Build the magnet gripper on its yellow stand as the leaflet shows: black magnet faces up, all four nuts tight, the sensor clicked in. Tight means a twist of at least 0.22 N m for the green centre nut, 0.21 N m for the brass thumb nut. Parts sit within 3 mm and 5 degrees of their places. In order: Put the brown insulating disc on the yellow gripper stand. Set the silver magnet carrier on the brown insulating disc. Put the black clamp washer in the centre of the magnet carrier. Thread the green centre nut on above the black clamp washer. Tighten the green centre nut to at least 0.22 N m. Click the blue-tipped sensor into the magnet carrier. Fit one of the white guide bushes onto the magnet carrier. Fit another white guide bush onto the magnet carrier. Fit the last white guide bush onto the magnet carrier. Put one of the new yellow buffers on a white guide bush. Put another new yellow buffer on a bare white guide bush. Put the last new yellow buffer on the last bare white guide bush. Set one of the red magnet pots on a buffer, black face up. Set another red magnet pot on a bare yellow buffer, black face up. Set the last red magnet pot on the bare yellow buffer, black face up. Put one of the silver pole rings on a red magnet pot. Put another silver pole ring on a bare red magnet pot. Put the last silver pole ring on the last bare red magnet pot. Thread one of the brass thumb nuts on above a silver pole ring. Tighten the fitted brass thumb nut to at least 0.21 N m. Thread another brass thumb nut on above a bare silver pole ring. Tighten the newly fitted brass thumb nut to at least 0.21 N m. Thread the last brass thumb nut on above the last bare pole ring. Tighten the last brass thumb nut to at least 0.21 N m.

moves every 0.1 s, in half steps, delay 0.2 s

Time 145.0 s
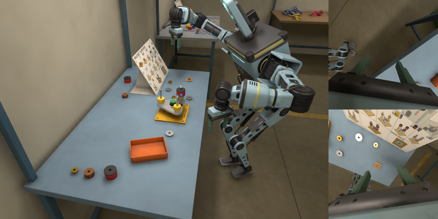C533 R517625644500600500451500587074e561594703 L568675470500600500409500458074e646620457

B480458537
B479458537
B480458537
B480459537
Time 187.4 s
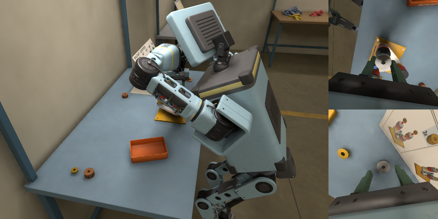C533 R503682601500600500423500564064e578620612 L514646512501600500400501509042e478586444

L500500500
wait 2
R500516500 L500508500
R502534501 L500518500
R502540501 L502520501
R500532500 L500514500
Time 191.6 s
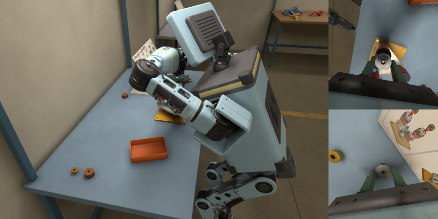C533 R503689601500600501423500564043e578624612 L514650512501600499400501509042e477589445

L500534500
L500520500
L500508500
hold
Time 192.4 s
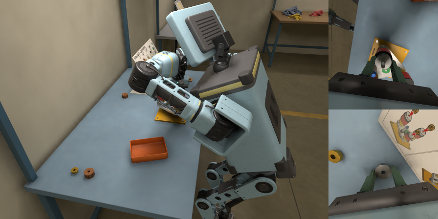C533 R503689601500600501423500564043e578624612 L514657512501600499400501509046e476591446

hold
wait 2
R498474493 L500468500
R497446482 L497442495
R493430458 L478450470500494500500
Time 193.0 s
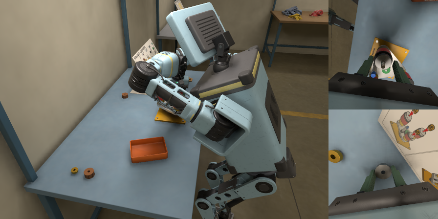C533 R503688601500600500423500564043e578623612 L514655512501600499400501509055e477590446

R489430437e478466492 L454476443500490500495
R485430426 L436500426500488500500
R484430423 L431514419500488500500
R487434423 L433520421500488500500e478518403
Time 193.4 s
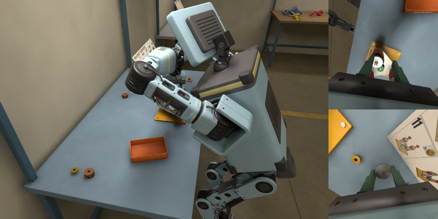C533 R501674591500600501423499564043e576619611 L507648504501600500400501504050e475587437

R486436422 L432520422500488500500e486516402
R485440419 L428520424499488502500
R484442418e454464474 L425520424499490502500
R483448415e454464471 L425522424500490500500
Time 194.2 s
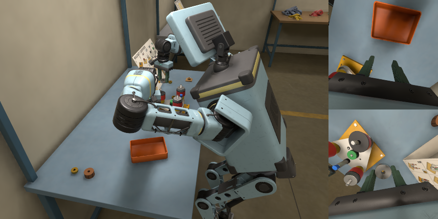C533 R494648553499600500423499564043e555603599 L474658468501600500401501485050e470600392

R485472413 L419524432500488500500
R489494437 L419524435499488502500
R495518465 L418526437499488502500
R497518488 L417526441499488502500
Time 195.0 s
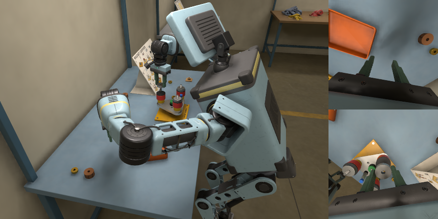C533 R491645533499600500423500564043e544598589 L438669440501600500405501468050e475611373

L412528447499488502500
L412528450499488502500
L408530452499488502500
L408530455502488501500
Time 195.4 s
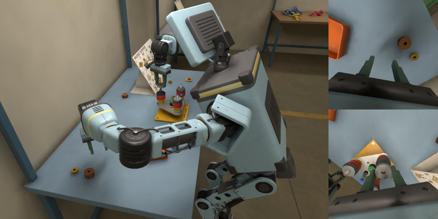C533 R491645533499600500423500563043e544598589 L419675428501600500408501460050e474614375

L411528457502490501500
L425524466499492502500
L445516479499494502500
L469508491500496503500
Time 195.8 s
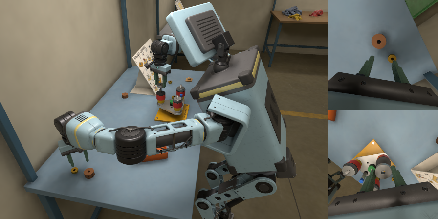C533 R491645533499600500423500563043e544598589 L402681419501600500412501453050e470618381

hold
hold
hold
hold
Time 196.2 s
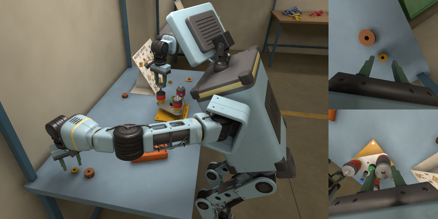C533 R491645533499600500423500563043e544598589 L397683417500600500413500451050e467620387

hold
hold
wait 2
R500506500 L500518500500510500500
R500514500 L503534500500520500500
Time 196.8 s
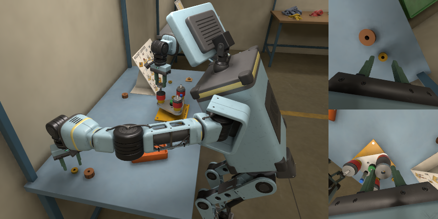C533 R491645533499600500423500563043e544598589 L397683417500600500413500451050e468620387

R499516502 L503540500500522500500
R499512502 L500532500500518500468
R500510500 L500518500500510500500
R500510500 L500506500500504500500
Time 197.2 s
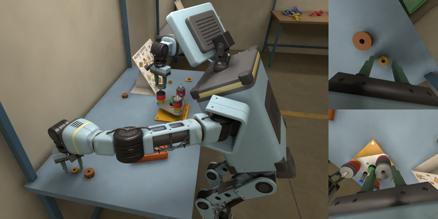C533 R491648533499600500423500563043e544600589 L397690417500600500407500464046e467623387

hold
hold
hold
hold
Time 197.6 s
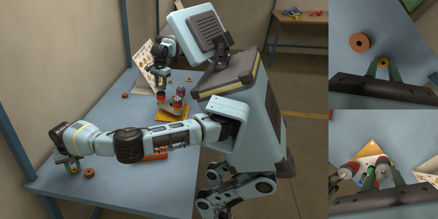C533 R491649533499600500423500563043e543601589 L397691417500600500406500466028e467624387

hold
R501518498
R501536498
R500536500
R500522500
R500524500
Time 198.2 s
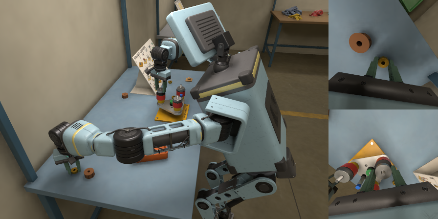C533 R491653533499600500423499564043e543603590 L397690417500600500406500466028e467624387

hold
hold
R500510500e500500500
R500496500e501492498
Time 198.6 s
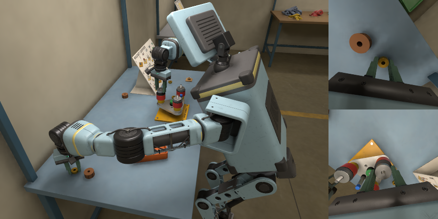C533 R491653533499600500423499564043e543603590 L397691417500600500406500466028e467624387

R500484500e503486497
R500474500
R500480500
hold
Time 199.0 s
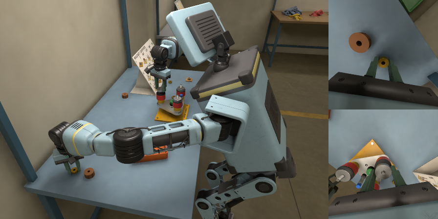C533 R491650533500600500423500563043e543600589 L397691417500600500406500466028e467623387

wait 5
R502498501
hold
hold
R501498498498500499500
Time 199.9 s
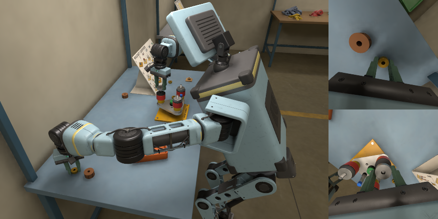C533 R491649533499600500423500563043e544600589 L397691417500600500406500466028e467623387

hold
hold
R500520500
R500538500
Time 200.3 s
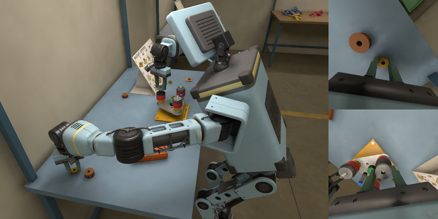C533 R491649533500600499423500563043e544600589 L397691417500600500406500466028e467623387

R500534500
R500520500
R500522500
hold
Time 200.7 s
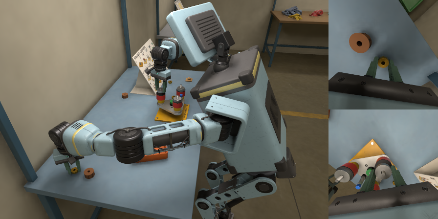C533 R491653533499600499423500564043e543602590 L397690417500600500406500466028e467623387

hold
R500508500
R500496500
R500484500
R500474500
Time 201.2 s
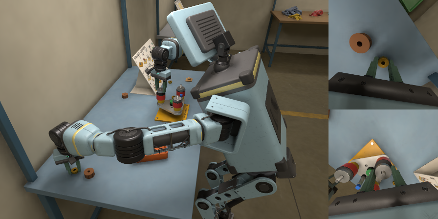C533 R491653533500600499423500564043e543603590 L397691417500600500406500466028e467623387

R500480500
R500492500
hold
hold
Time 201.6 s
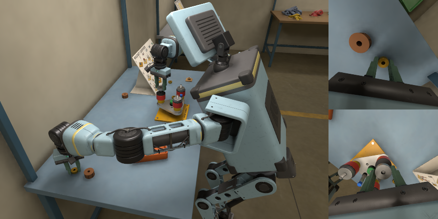C533 R491650533500600499423500563043e543601590 L397691417500600500406500466028e467623387

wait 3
R500498500502500501500
hold
R500498500
hold
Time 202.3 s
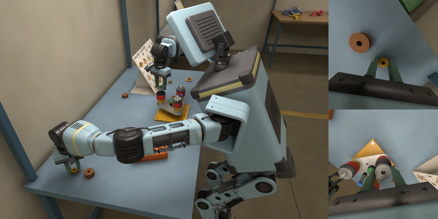C533 R491649533499600500423500564043e543601590 L397691417500600500406500466028e467623387

hold
R500518500
R500536500e497514503
R500536500e499508502
R500520500e500506503
R500508500
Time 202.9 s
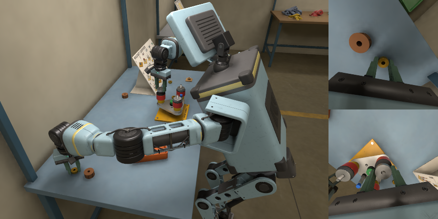C533 R491654533500600500423500564043e543603590 L397691417500600500406500466028e467624387

hold
hold
hold
R500500500500500500512
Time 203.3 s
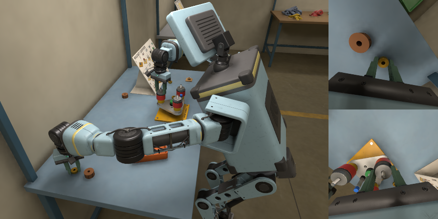C533 R491656533499600500423500564043e543603590 L397691417500600500406500466028e467623387

hold
hold
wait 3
R500472500 L505470504500492500500
R501446506500498500500 L512442510500484500500e507462488
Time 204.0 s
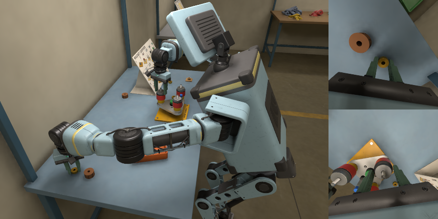C533 R491656533499600500423500564055e543603590 L397691417500600500406500466028e467623387

R506448531500486500500 L534430528500476500500e509460479
R512468558500474500495 L559440545500470500500e515468468
R513494582500468500500 L573448559500468500500e517470470
R515512594500468500500 L577454564500468500500e513470480
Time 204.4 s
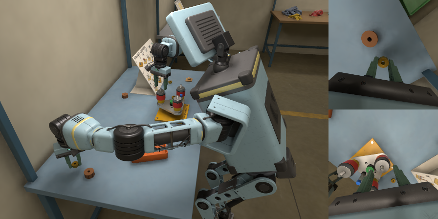C533 R492647538499600500418500558054e548601593 L402679421500600500412500453028e470616382

R518526599501466498500 L582464563500468497500
R518524599500466500500 L582464563500468497500
R518526599500466500500e558528536 L581462565501468498500
R517530598500466500500e552522528 L581464565501468498500
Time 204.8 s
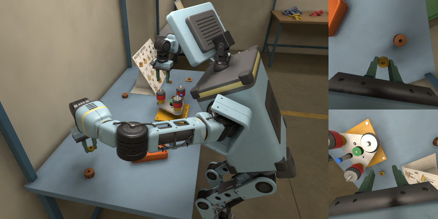C533 R495649556500600500408500539050e556605600 L417671433499600499423499436028e472612379

R517532598500466500500e551524526 L580466567501468498500
R516534595500466500500e547526522 L580466567501470498500
R516538595501466498500e542526518 L581470565498470499500
R516540595503466500500e537522514 L583468566500468500500
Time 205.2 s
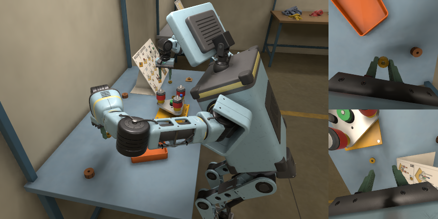C533 R499656580500600499401500511050e571612609 L436662449500600500443500418028e472606381

R516542595502466501500e536522513 L583472566501468498500
R517544593500468500500e532520511 L583472566501468498500
R516546592500468500500 L583472566501468498500e497462552
R514548591500466500500 L583474566501468498500e501456557
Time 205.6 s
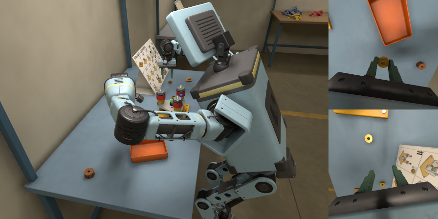C533 R502664598500600500401500489050e577616611 L452656462500600500461499408028e471601387

R516550589500466500500 L583476566500466500500
R515550584502468501500 L581478565500468500500
R512542568502474501500 L583478566501468498500
R508530550502482501500 L583478566501468498500
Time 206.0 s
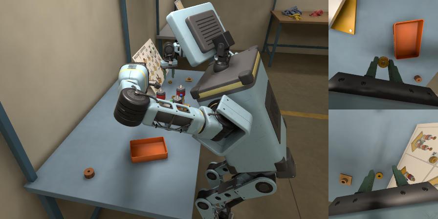C533 R505676620501600499408500462050e582622613 L472650478499600499488499401028e471590403

R504516527502490501500 L583480566501468498500
L584482568501468498500
L583482566500468500500e518482583
R500500500 L583484566500468500500
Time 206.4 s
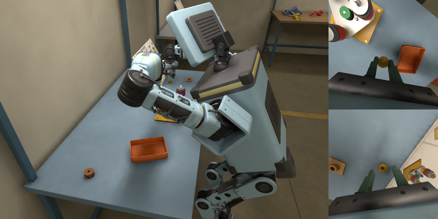C533 R507682629500600500413500451050e582624613 L490646493500600500512500401028e474583420

L583488566501468498500
L580490564501470498500
L555508544501478498500
L530524524500488500500
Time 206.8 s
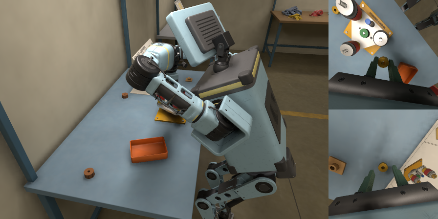C533 R507682629500600500413500451050e582624613 L506643506500600500533499405028e479579434

L509522508
hold
hold
L500500500
